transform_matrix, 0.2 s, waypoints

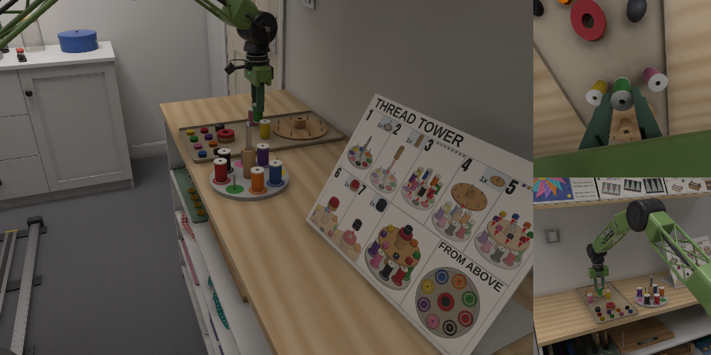R 1007 197 898, 0 0 -100, 5 100 0, 31. Base. Camera 535 -995 1369, 34 81 -48, 92 -39 0
matrix: -0.999 0.048 0.003 1.007 0.048 0.999 -0.001 0.197 -0.004 -0.001 -1.000 0.898; gripper: 0.031
base: 0.000 0.000 0.000

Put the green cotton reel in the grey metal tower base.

matrix: -0.998 0.057 0.002 0.991 0.057 0.998 -0.002 0.180 -0.002 -0.001 -1.000 0.928; gripper: 0.000
